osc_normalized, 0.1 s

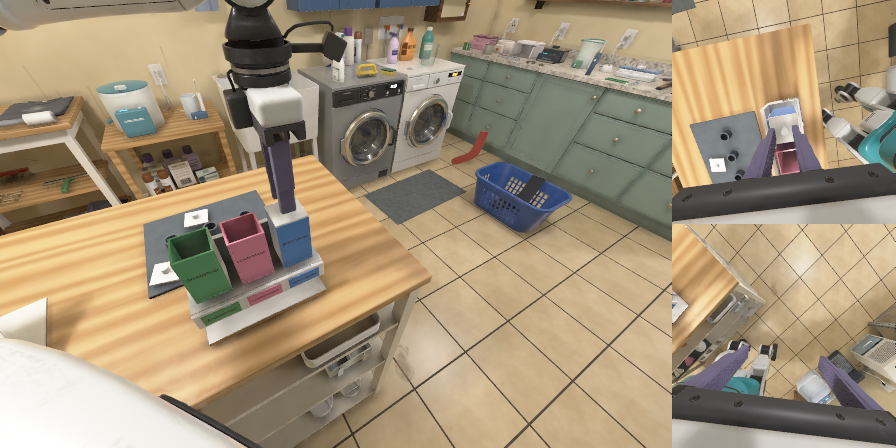R 359 -256 323, 0 0 -100, 0 -100 0, 128. L 415 235 220, 0 1 -100, -65 -76 -1, 30. Head 23 43. Camera 147 32 468, 67 28 -68, 39 -92 0

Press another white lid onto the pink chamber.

[0.000, 0.000, 0.000, 0.000, 0.000, 0.000, -1.00, -0.030, 0.084, 0.042, -0.003, -0.001, -0.028, 0.53, 0.000, 0.000]
